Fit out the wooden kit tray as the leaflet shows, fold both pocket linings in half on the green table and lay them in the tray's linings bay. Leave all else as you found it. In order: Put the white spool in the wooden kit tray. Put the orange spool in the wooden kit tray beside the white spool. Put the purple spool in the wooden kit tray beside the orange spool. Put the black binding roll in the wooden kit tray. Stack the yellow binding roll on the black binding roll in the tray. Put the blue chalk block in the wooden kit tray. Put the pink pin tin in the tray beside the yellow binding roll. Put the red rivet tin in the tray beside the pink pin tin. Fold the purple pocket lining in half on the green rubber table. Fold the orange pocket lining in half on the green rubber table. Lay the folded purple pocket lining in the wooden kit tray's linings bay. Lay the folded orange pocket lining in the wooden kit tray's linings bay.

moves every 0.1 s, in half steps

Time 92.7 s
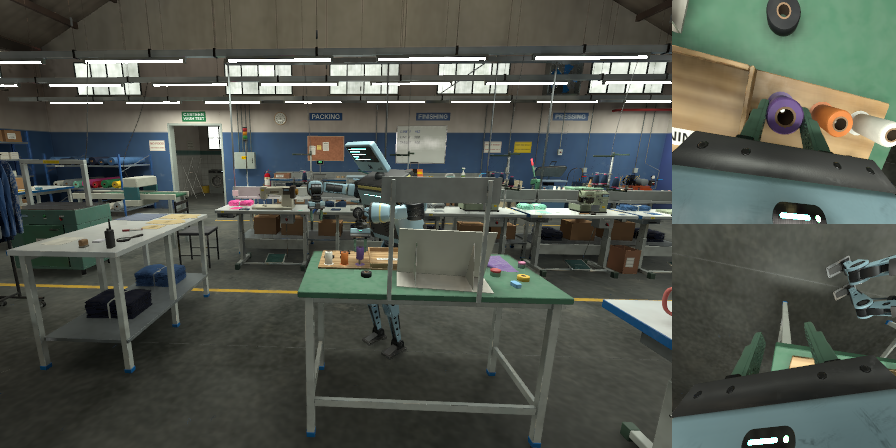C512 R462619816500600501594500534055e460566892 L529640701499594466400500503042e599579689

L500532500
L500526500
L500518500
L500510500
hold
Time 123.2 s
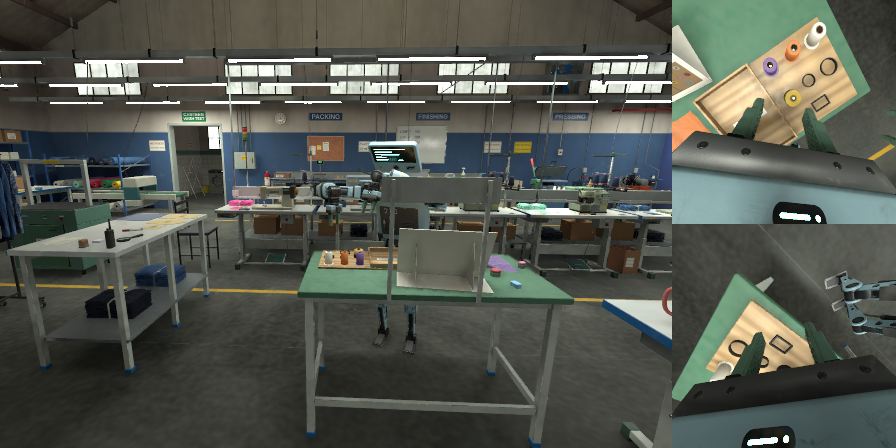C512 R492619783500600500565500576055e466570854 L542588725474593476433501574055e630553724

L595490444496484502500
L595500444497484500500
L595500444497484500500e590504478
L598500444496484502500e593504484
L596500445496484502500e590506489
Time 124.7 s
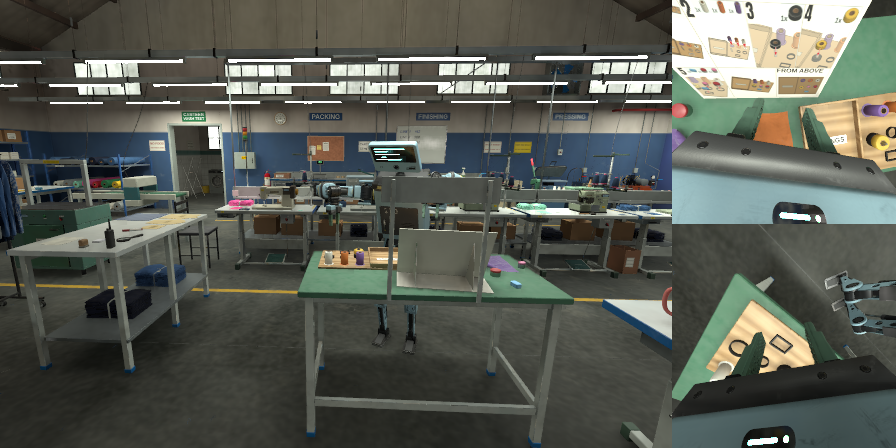C512 R492619782500600500565500576055e466570854 L620587680485588456407503537055e699560723

L598500444496484502500
L596500445496484502500
L596498445497484500500
L596498445497484500500
L596500445496484502500e540504527
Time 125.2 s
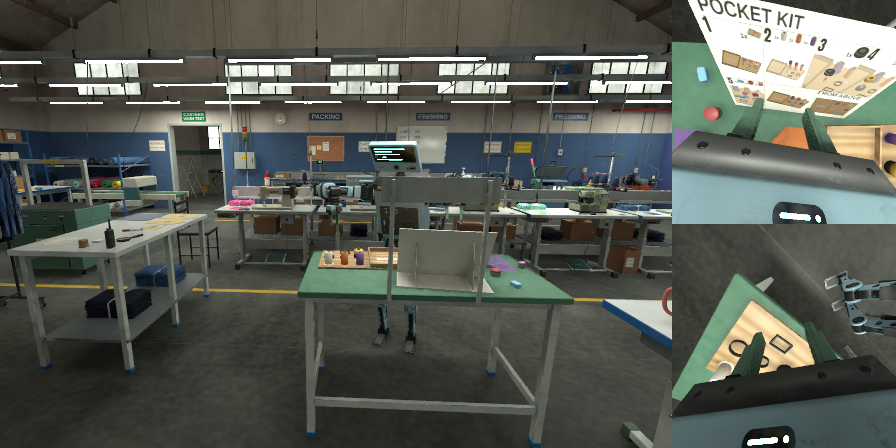C512 R492619783500600500565500576055e466570854 L644586666491587452403503525055e712564730

L598500447496484502500
L598498447494484500500
L596498445494484500500
L598500444496484502500
L596500445496484502500
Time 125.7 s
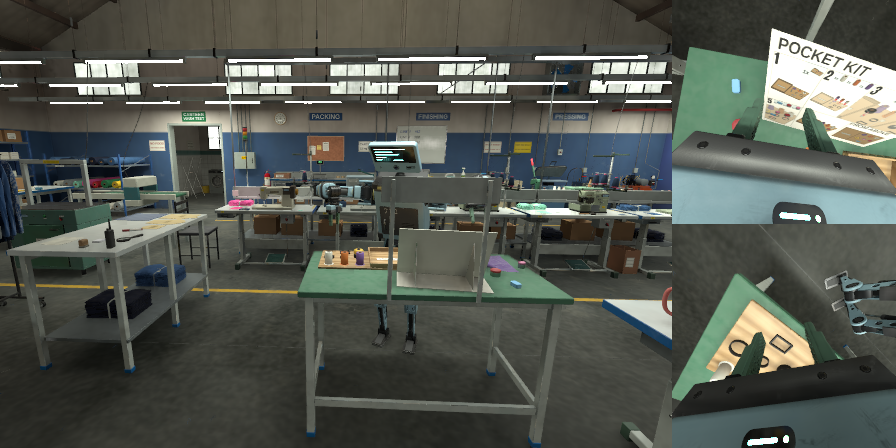C512 R492619782500600500565500576055e466570854 L673586650497585447400502508055e719566735

L596500445494484500500
L596500448494484500500e504498504
L596502448496484502500e497494497
L595508447496482502500e490496490
L584526453496484502500
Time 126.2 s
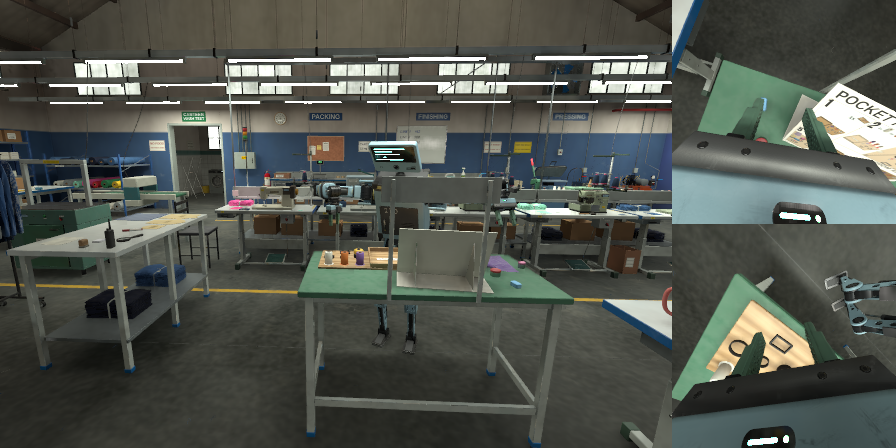C512 R492619783500600500565500576055e466570854 L700587635504583444400500493055e719566735

L568542460494486500500
L549558472
L531566482
L517572491
L507574496500498500500
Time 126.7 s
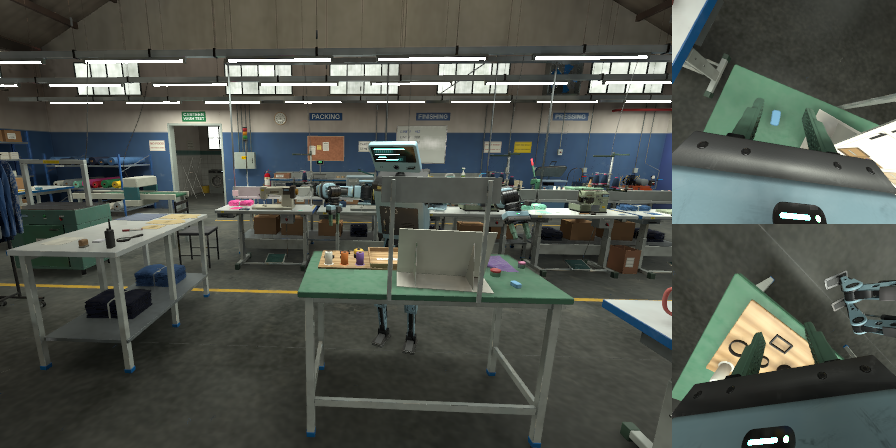C512 R492619782500600500565500576055e466570854 L712603628508582443401500487055e718570734

L501576499
L500576500
L500576500
L499576501e501514501
L499576501
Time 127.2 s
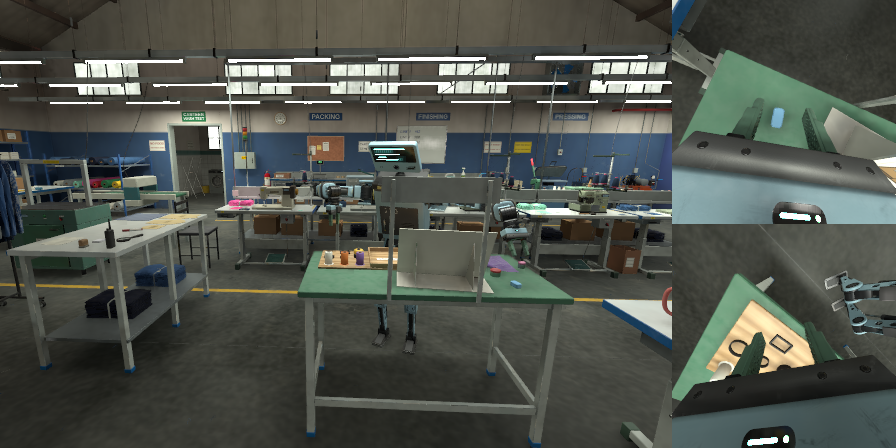C512 R492619782500600500565500576055e466570854 L712623628508582443401500486055e719576735

L500570500
L500556500
L500536500
L499518501
hold
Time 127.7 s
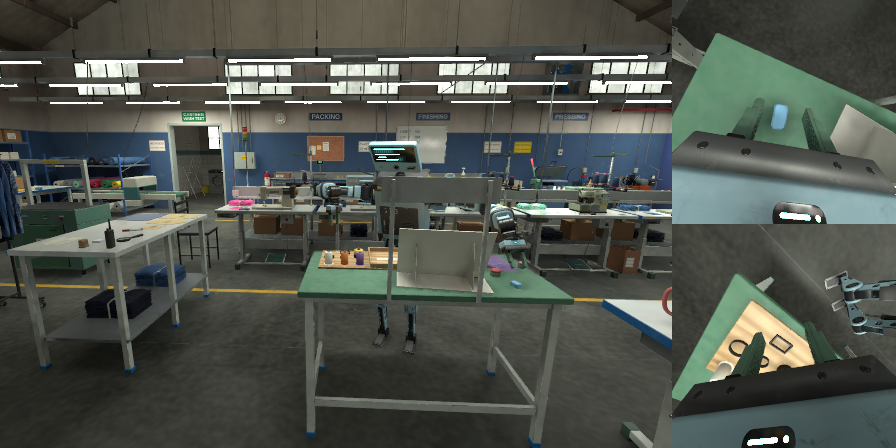C512 R492619782500600500565500576055e466570854 L712636628509582443401500485055e718580734

hold
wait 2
L499508499
L499520499
L496540499
L496554499
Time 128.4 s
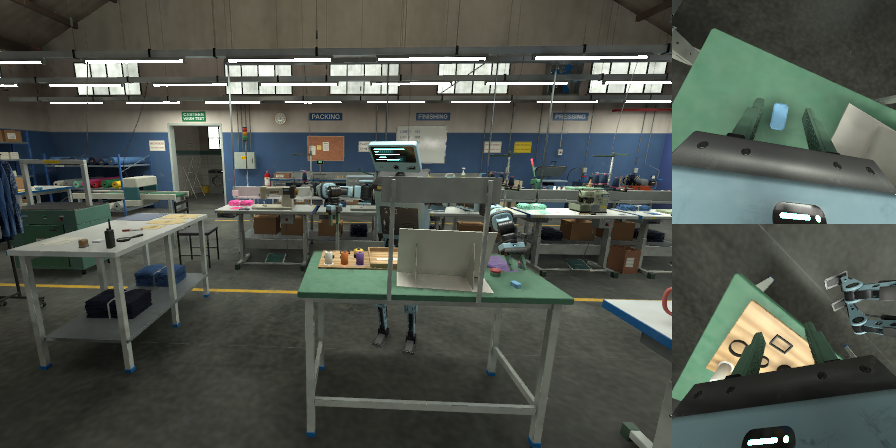C512 R492619783500600500565500576055e466570854 L712640628508582443401500486055e717581734

L499554499
L499546499
L497540500
L499536501
L500530500
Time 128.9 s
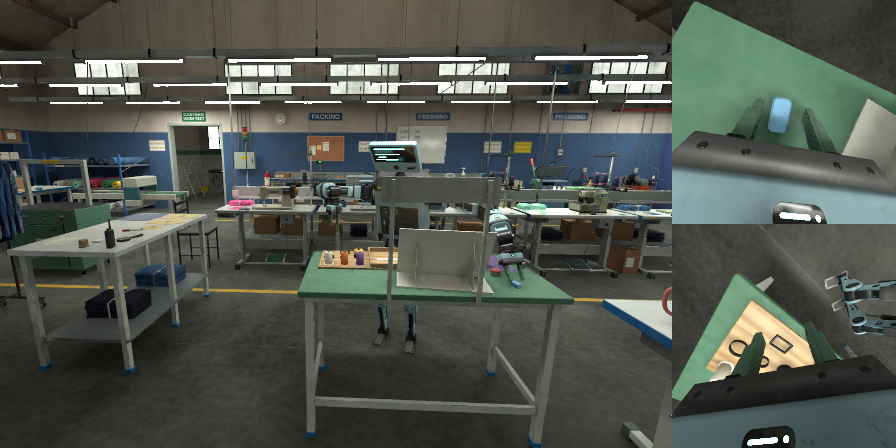C512 R492619782500600500565500576055e466570854 L711653628509582443401500485055e714586732

L500524500
L500512500
hold
L500500500
L500500500501500501470
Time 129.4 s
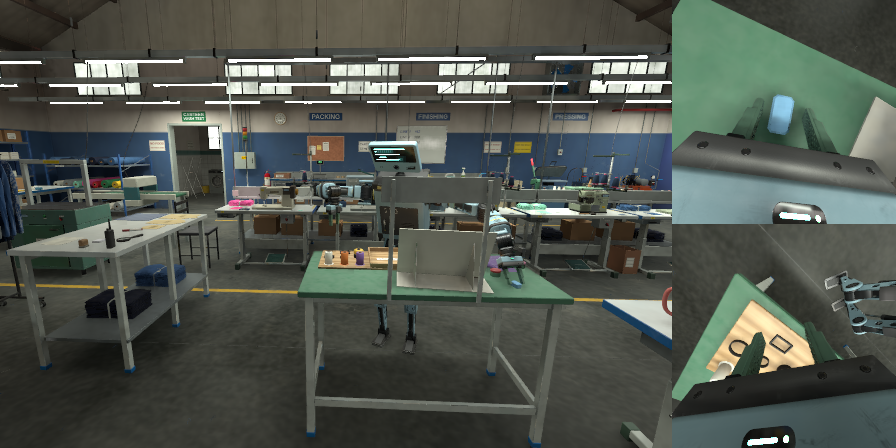C512 R492619783500600500565500576055e466570854 L711656628509582443401500486055e713588732

hold
L500500500
hold
hold
hold
L500488500500500500496
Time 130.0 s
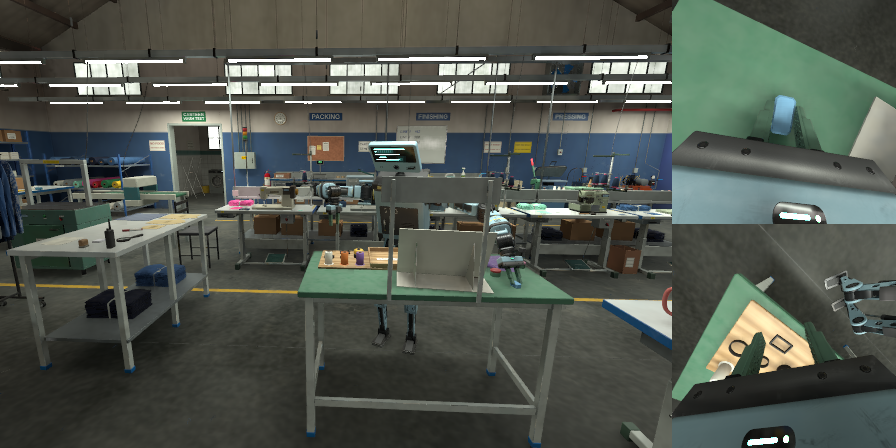C512 R492619782500600500565500576055e466570854 L711656628508582444401500486028e713588732

L500470500
L499440504
L497418511500502500500e530460518
L489412529500506500500
L478422549500510500500
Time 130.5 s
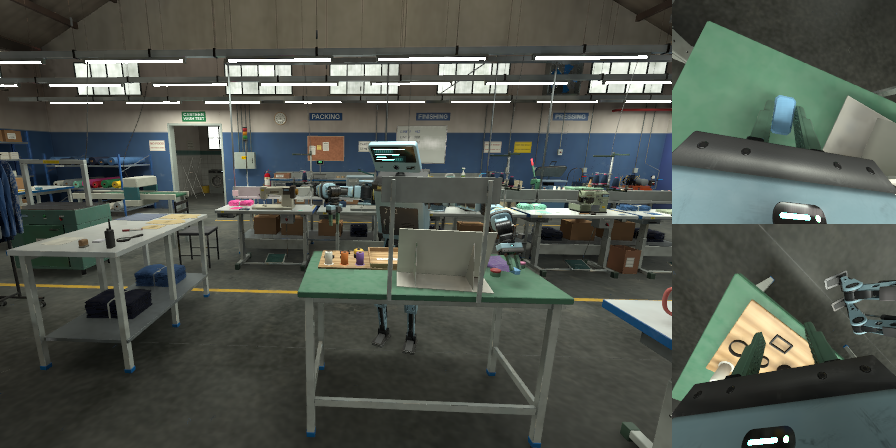C512 R492619782500600500565500576055e466570854 L709638632507582443401500488028e720580736

L468448569500516500500
L458472584500522500500
L443490589500522500500
L427498585501520501500
L414502578501524501500
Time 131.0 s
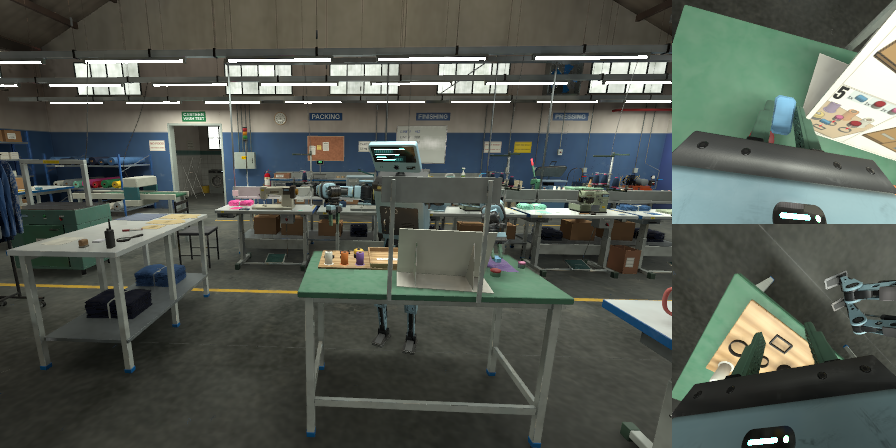C512 R492619783500600500565500576055e466570854 L694632654496582442400500507028e733576751

L407502571501526501500
L402502564500528500500
L398502560500530500500
L397502556501528501500
L397502553501526501500
